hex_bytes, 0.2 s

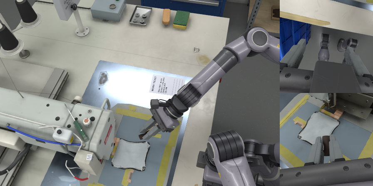R -37 868 392, -70 65 -31, -43 -3 90, 18. L 147 763 215, 0 100 0, 28 0 96, 94. Camera 936, -5 84 54, 100 7 0

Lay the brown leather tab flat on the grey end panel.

9077259F57018ED90DCF5800800800800800800000
